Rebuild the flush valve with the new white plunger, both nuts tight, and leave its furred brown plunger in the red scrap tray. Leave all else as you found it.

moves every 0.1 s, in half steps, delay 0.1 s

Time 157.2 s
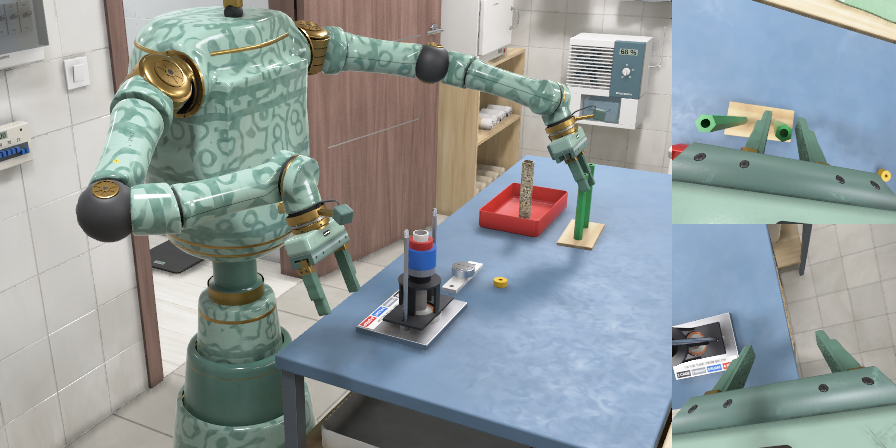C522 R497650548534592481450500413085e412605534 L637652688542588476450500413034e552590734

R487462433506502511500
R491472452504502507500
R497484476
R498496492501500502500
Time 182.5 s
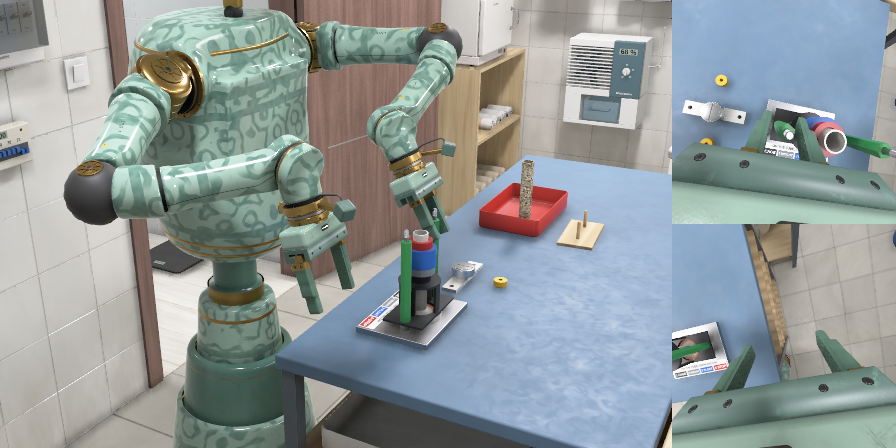C522 R495643535526595485450501414085e409597531 L545647608541588475449499414034e551571681

L498494501
L488476508
L479454513
L474442517
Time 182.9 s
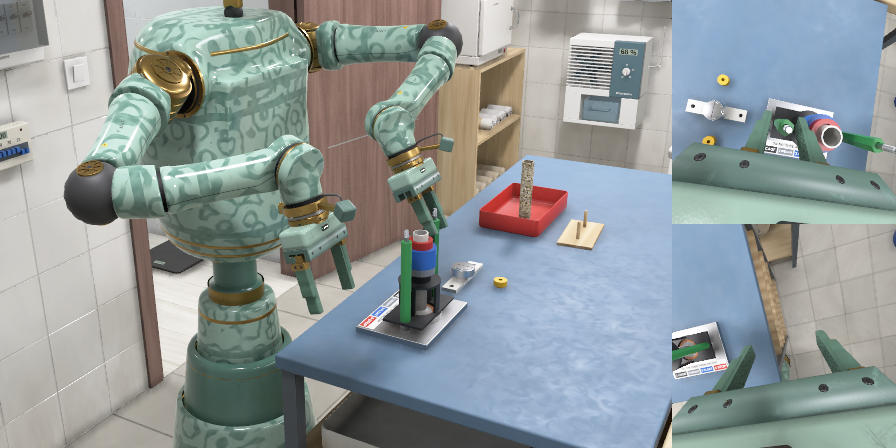C522 R495643535526595485450501414085e409597531 L543644608541588475449499414034e551569682

L475442521
L488452527
L504464532501500502500
L522480541
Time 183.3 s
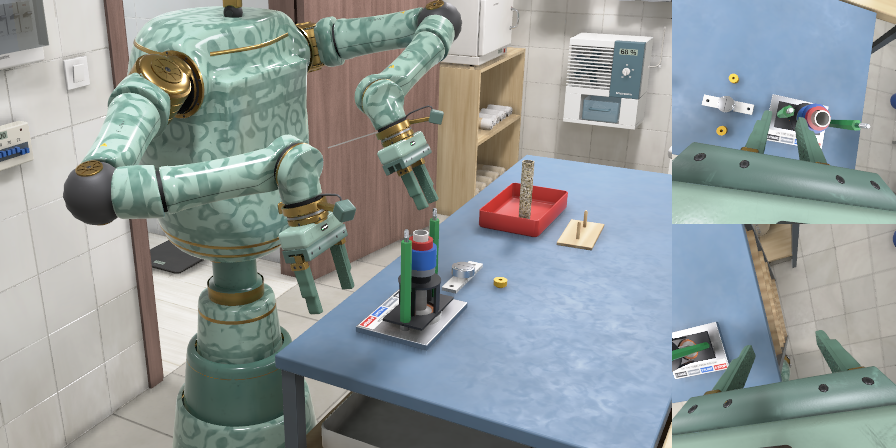C522 R495643535527595485450501414085e409597531 L540632613541588475449499414034e551560685

L535492545503500503500
L537502545503500503500
L531508538504500505500
L524522530505500509500
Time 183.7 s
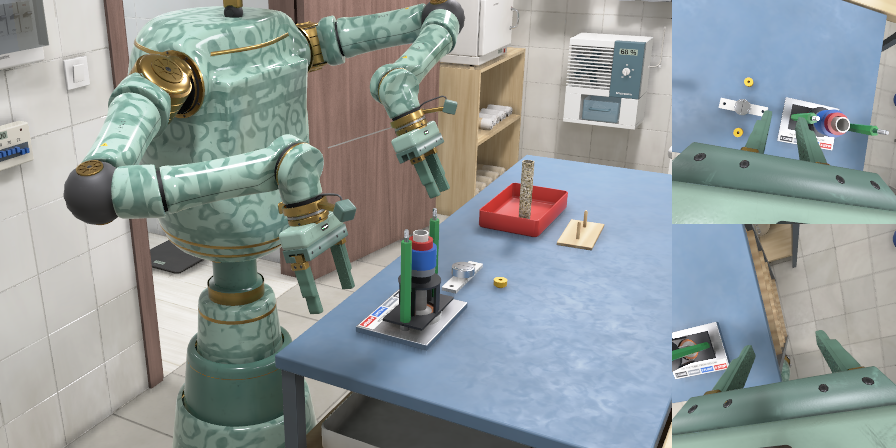C522 R495643535527595485450501414085e409597531 L547631623539589476449499414034e553559696

L519538526508498512500
L522562531511498515500
L527582538513500521500
L532596547515500527500
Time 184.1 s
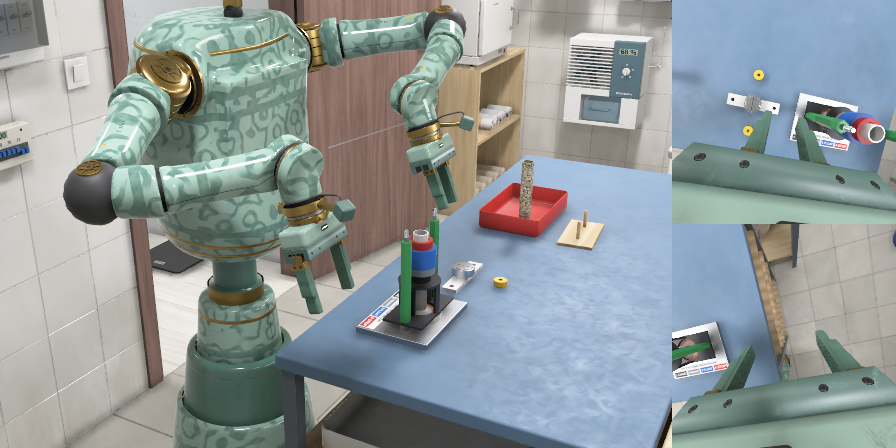C522 R495643535527595485450501414085e409597531 L552642629529594482450499413034e555565703

L533604550518500530500
L532598548517500528500
L529588543514500525500
L521568533511500520500
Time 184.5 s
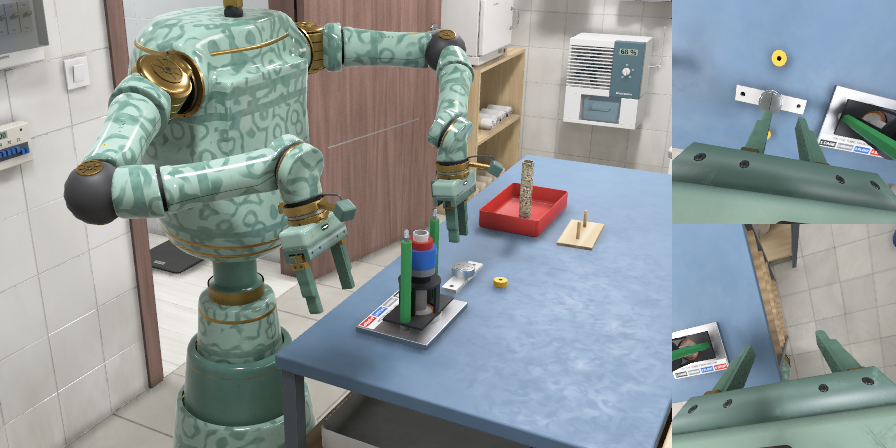C522 R495643535526595485450501414085e409597531 L559663639508599495450499413034e557578708

L514546525508500512500
L508522512504500505500
hold
L500498500500500500500
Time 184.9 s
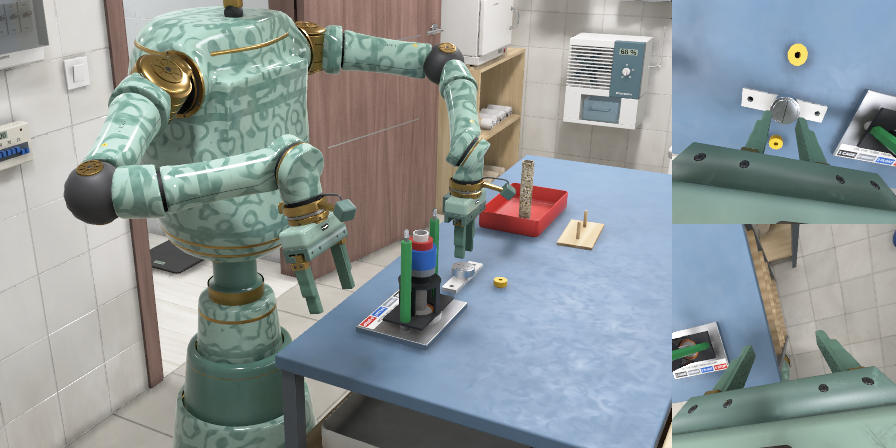C522 R495643535526595485450501414085e409597531 L562672644500600499450499413034e556585708

hold
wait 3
L497500499
hold
hold
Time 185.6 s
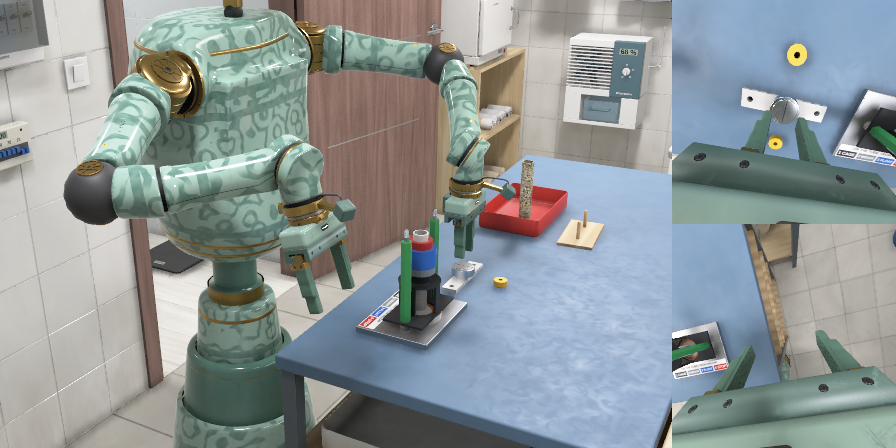C522 R495643535526595485450501414085e409597531 L561672643500600499450500413034e556585708

L500498500
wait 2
L500524500500500500532
L500548500
L500554500502502499500
L500542500
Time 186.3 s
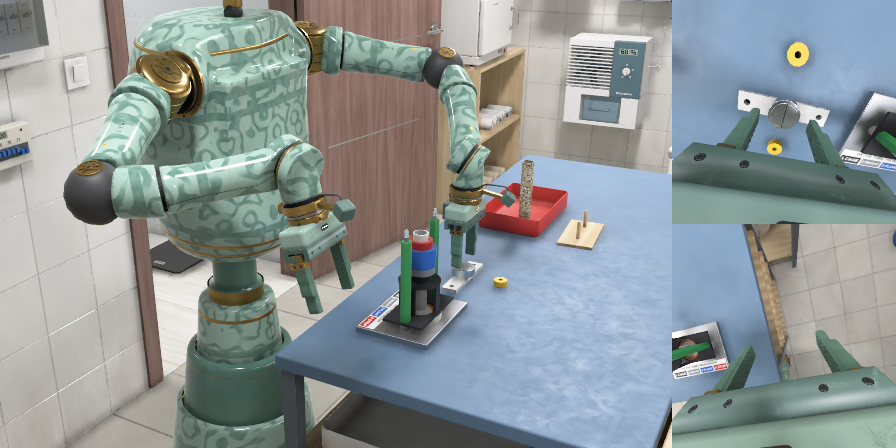C522 R495643535526595485450501414085e409597531 L562677643500600500450500413066e555589707

L498524501500500500500
hold
hold
hold
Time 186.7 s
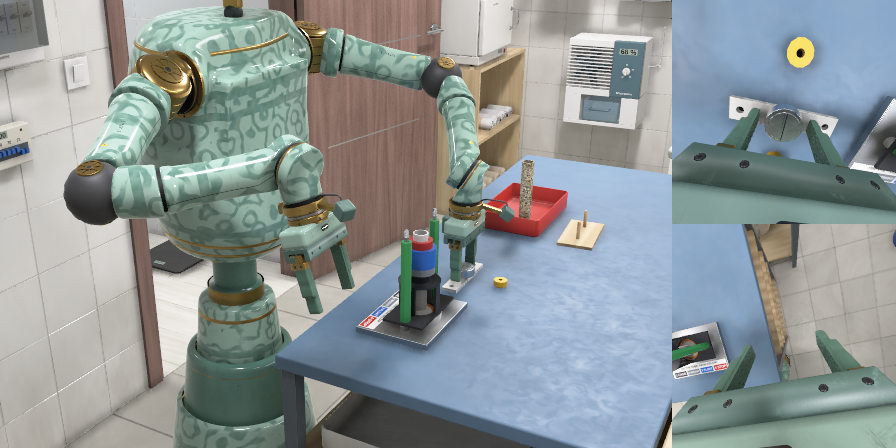C522 R495643535526595485450501414085e409597531 L561683643500600500450500414066e555593705

L500500500500500500460
L500500500500500500460
L500498500500500500460
L500498500500500500490
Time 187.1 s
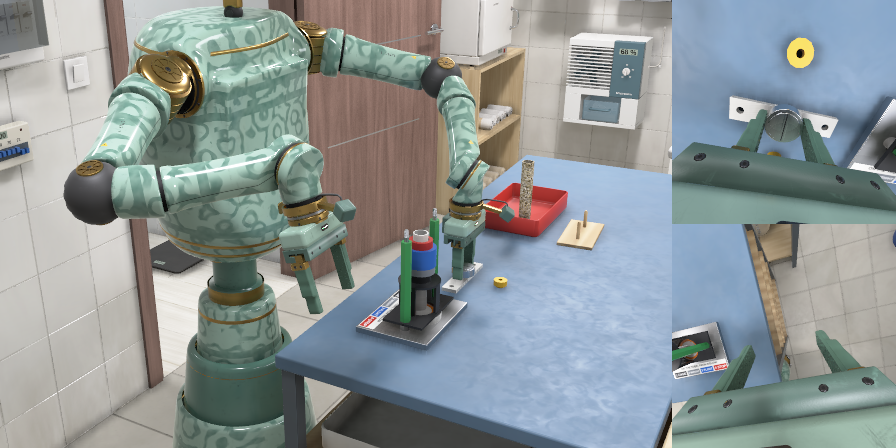C522 R495643535526595485450501414085e409597531 L562684643500600500450500414047e555593705

L500484500500500500490
L497460499500500500490
L496430493
L489406485
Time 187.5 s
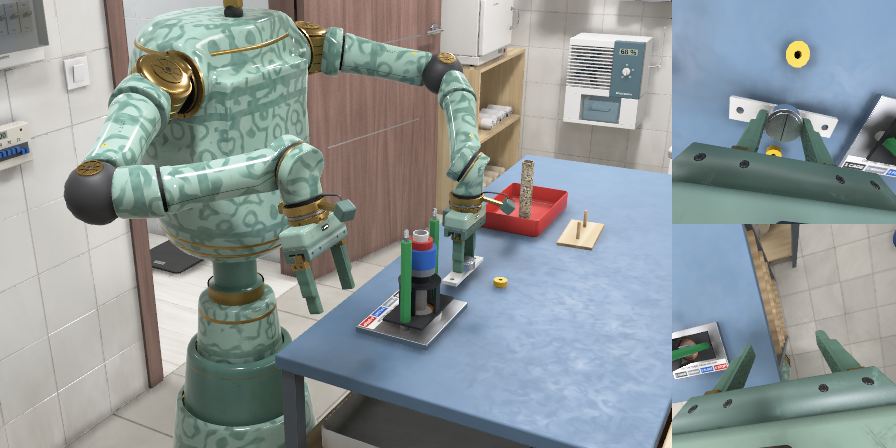C522 R495643535526595485450501414085e409597531 L561678643500600500450500414046e555590706

L485390480
L483380474e503424491
L483376472e499418484
L483376472e495420483
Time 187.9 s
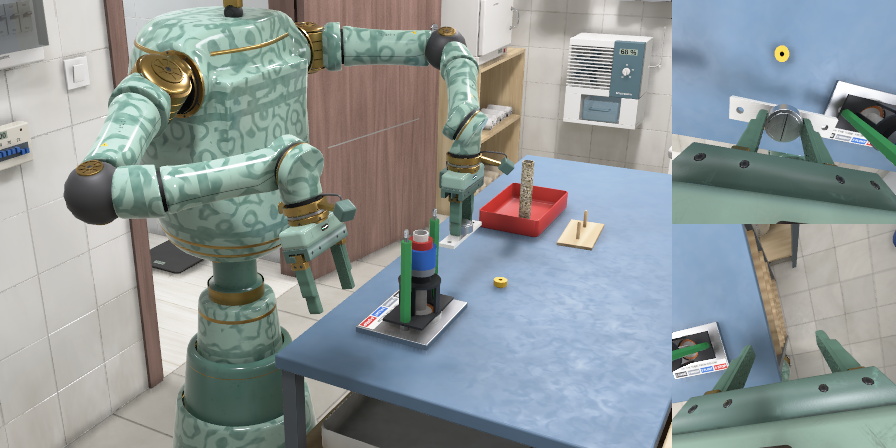C522 R495643535526595485450501414085e409597531 L559654638500600500450500414046e556577706

L483380472e492430482
L483384472
L486398475
L488418481
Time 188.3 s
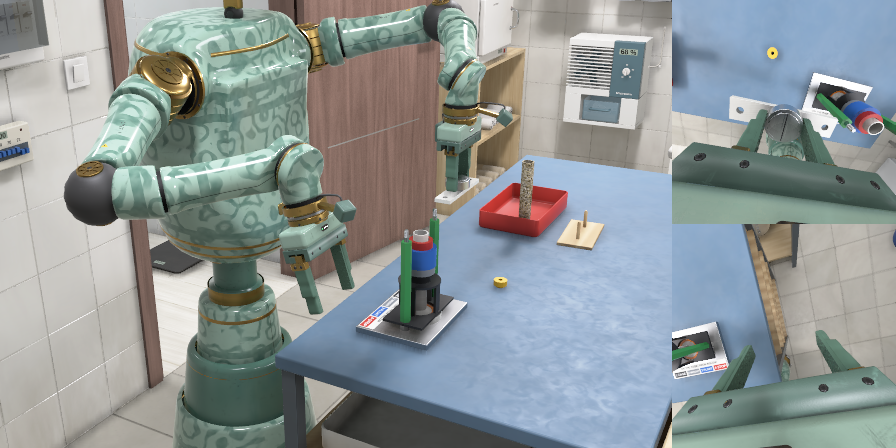C522 R495643535526595485450501414085e409597531 L555629632500600500450500414046e555561703

L488442483
L486464477
L481484466
L472502452
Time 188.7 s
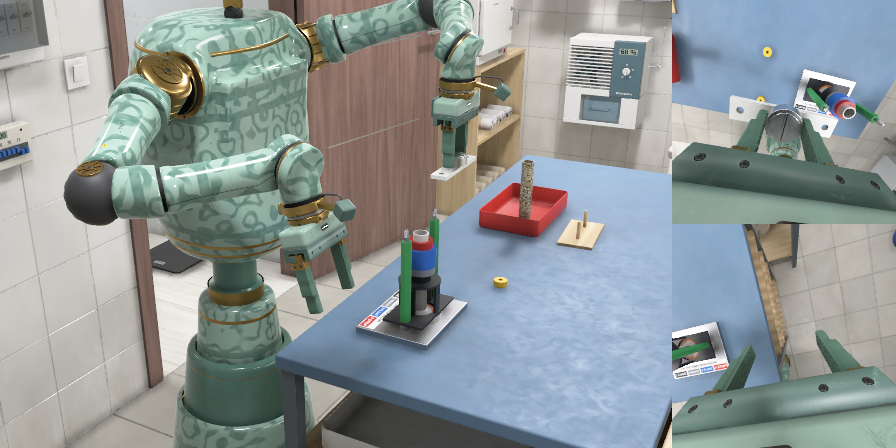C522 R495643535526595485450501414085e409597531 L553618627500600500450500414046e552553699

L460518435
L450530417
L446534410
L449534411
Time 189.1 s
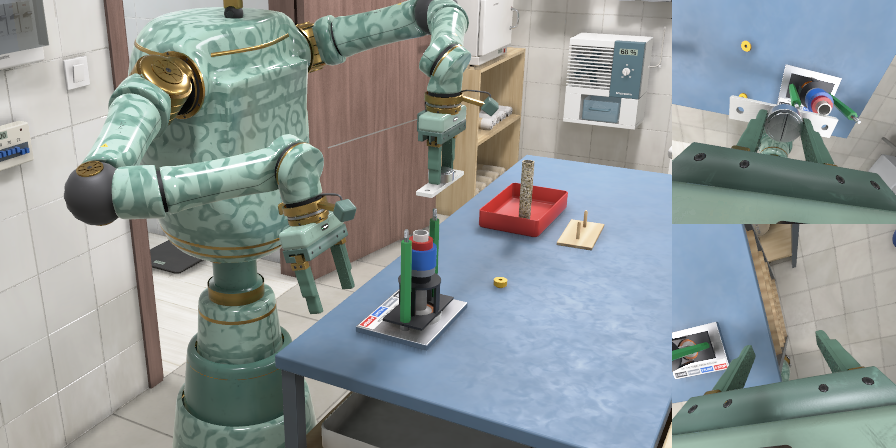C522 R495643535526595485450501414085e409597531 L544622612500600501450501414046e549554684

L455528424
L465522444
L479512467
L491504486
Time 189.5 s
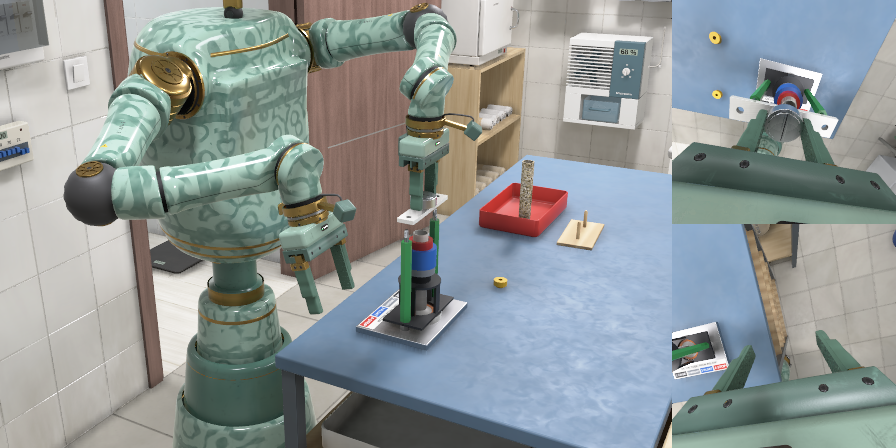C522 R495643535526595485450501414085e409597531 L535628597500600501450501414046e542559668

hold
hold
hold
hold
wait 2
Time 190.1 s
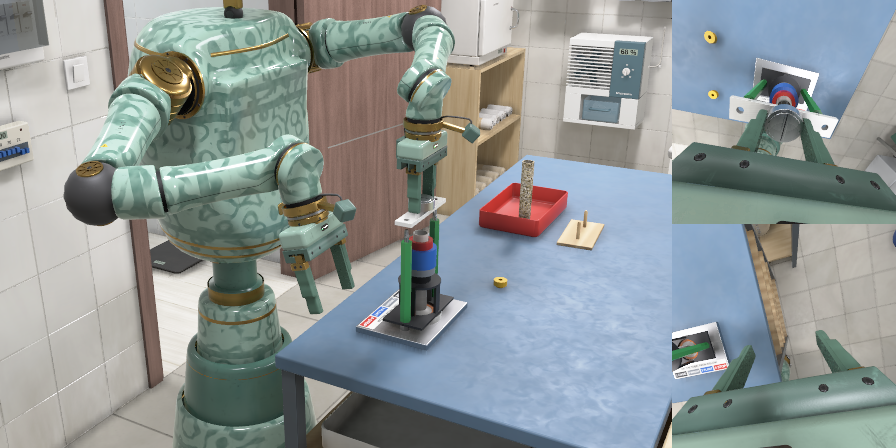C522 R495643535526595485450501414085e409597531 L535628596500600500450500414046e541560666

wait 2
L500502500499500498500
L500506500
L498508501499500498500
L498508501
L501508502
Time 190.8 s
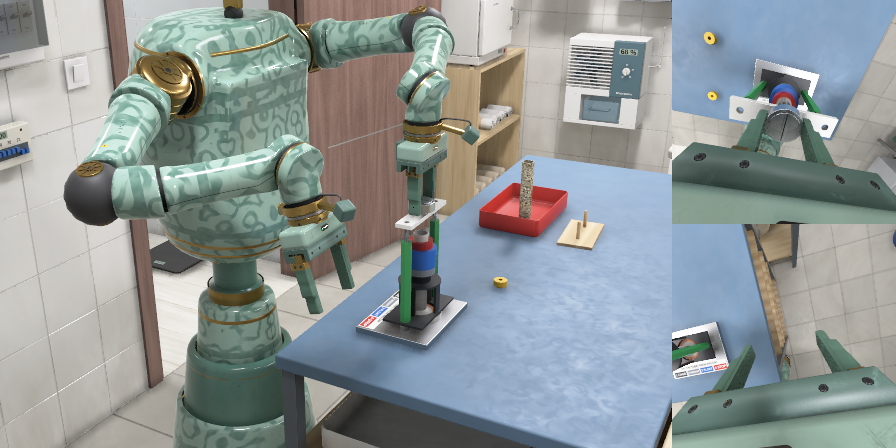C522 R495643535526595485450501414085e409597531 L535630596501600500450501414046e541561666

L501508502
L500508500
L498508501
L498508501
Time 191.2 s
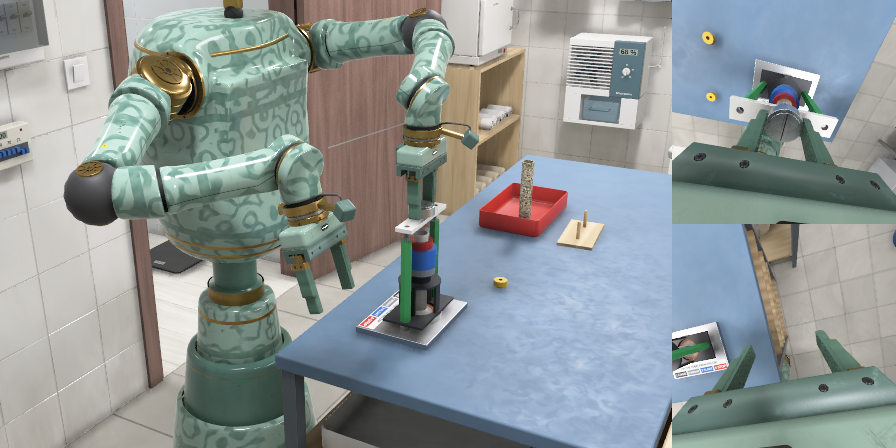C522 R495643535526595485450501414085e409597531 L535632596501600500450501414046e541562666

L501510502
L501510502
L500508500
L498508501
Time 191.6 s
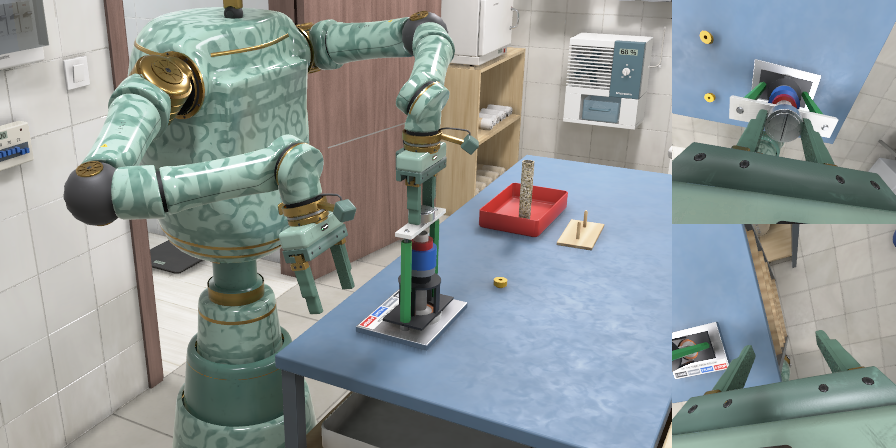C522 R495643535526595485450501414085e409597531 L535634596501600500450501414046e541563666

L498508501
L501510502
L501508502
L500504500
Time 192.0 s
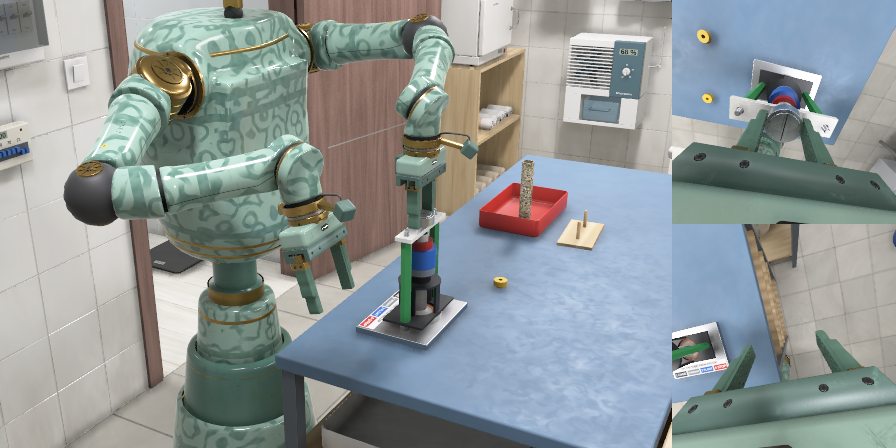C522 R495643535526595485450501414085e409597531 L535636596501600500450501414046e541565665

hold
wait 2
L501502502500500500520
hold
hold
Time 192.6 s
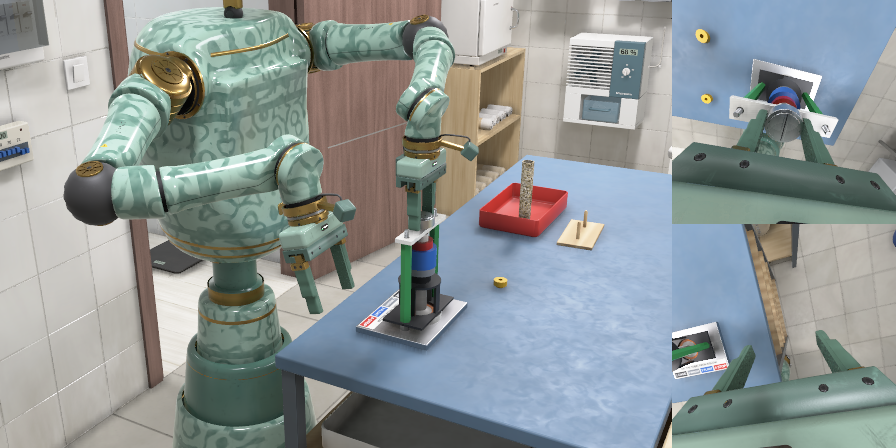C522 R495643535526595485450501414085e409597531 L535637596501600500450500414046e541565666

hold
L498486501
L498464501
L501450508500498500500
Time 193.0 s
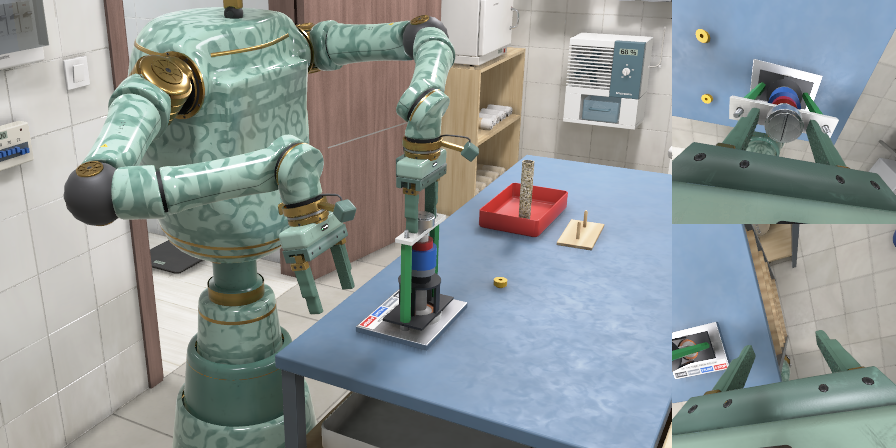C522 R495643535526595485450501414085e409597531 L535636596501600500450500414066e541565666

L503450522500496500500
L506458538500490500500
L509470554500486500500
L513478574500482500500
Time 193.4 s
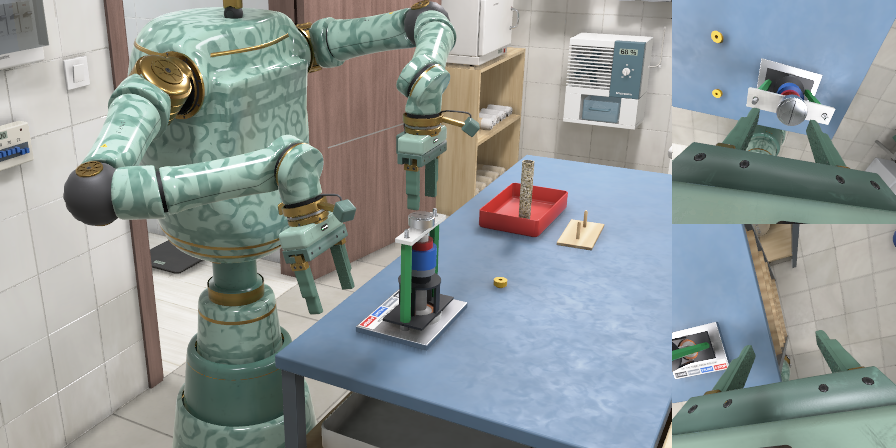C522 R495643535527595485450501414085e409597531 L536626600501600500453500412066e543557671

L517482593503476501500
L518486603503472501500
L517494600501474502500
L515508592501476502500
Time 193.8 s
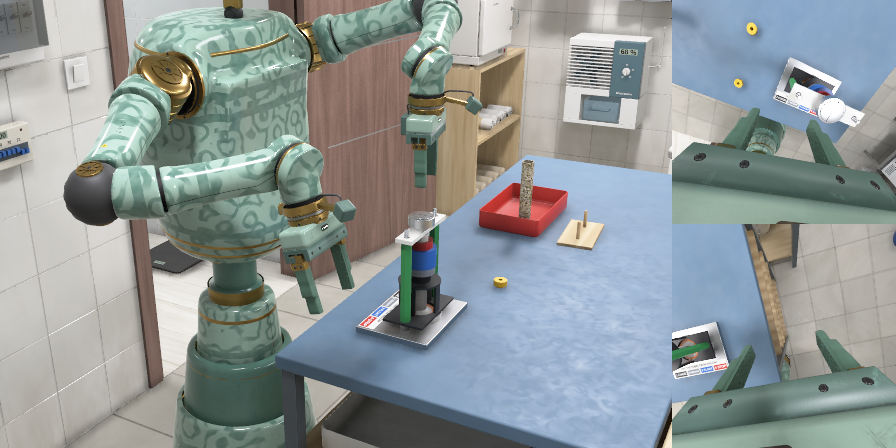C522 R495643535527595485450501414085e409597531 L539622619501600500468500405066e549550688

L513526580503474501500
L511546568503474501500
L508564552500476500500
L507580542500476500500
